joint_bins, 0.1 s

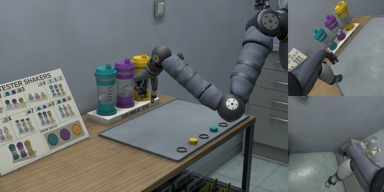R joints 100 19 -71 88 -116 98 -116, 589 -30 449, 0 0 -100, 100 0 0, 96, tips 15 -12 123, 21 106 124, 4 106 125, -13 107 122, -28 104 102. L joints -29 27 74 114 58 -88 -20, 220 619 170, 1 1 -100, -93 -37 -1, 44, tips 15 -17 124, 24 -76 125, 6 -76 125, -10 -40 66, -21 -39 59. Torso joints 780. Base. Camera -1439 1008 738, 93 -21 -31, -22 -98 0

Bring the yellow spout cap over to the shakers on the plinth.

128 128 128 128 128 128 128 255 128 128 128 128 128 128 128 128 128 128 128 128 128 128 128 121 115 130 132 141 129 103 117 128 128 128 128 128 128 128 128 128 128 128 128 128 128 128 128 128 128 128
